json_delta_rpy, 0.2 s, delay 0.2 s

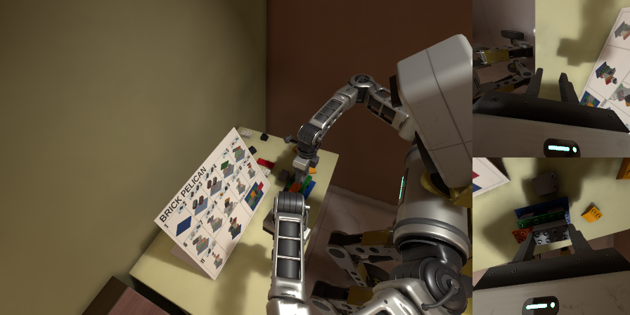R 381 -126 77, 0 0 -100, -10 -99 0, 62. L 330 200 156, 0 0 -100, 99 -10 0, 33. Base. Camera 253 495 851, 38 -56 -73, -87 -49 -8

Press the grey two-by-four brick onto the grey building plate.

{"right": {"position": {"x": -0.5, "y": 0.0, "z": -0.5}, "rotation": {"roll": 0.9, "pitch": -1.2, "yaw": 0.0}, "grip": 0.47}}
